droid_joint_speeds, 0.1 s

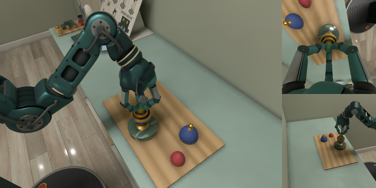R joints -3 20 111 -29 -100 -145, 498 -31 145, 0 0 -100, -70 71 0, 22, tips 0 -21 152, 16 9 152, -16 9 152. Torso joints 707. Camera 384 -350 557, 24 63 -74, 91 -41 -6

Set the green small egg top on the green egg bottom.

[0.00, -0.01, -0.02, 0.00, 0.02, 0.01, 0.88, 0.000, 0.000, 0.000, 0.000, 0.000, 0.000, 0.000, 0.000, 0.000, 0.000]
